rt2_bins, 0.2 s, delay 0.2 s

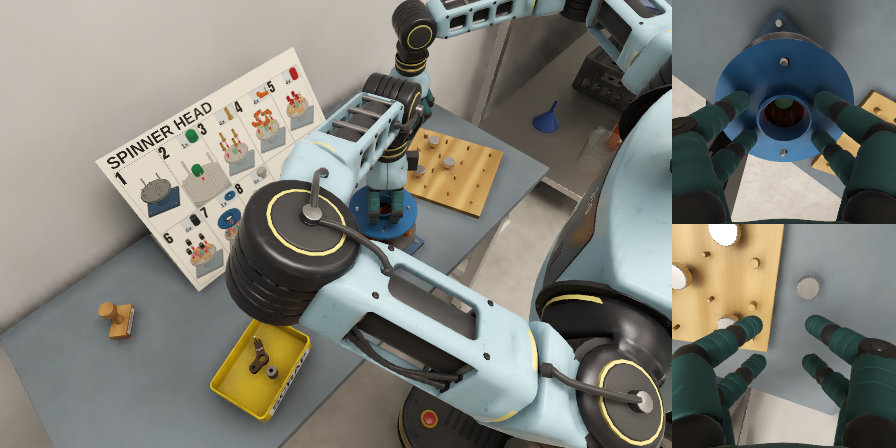R 493 -252 103, 1 -6 -100, 95 31 -1, 32, tips 19 -24 131, 19 24 131, -19 24 131, -19 -24 131. L 394 11 150, 0 0 -100, 56 -83 0, 49, tips 19 31 131, 19 -34 131, -19 -32 131, -19 33 131. Base. Camera 184 406 739, 36 -44 -82, -82 -57 -5

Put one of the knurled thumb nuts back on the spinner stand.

0 132 132 124 128 128 153 181 128 128 128 128 128 128 128 128 128 128 128 128 127 157 134 128 128 144 151 128 128 128 128 128 128 128 128 128 128 128 128 128 128 128
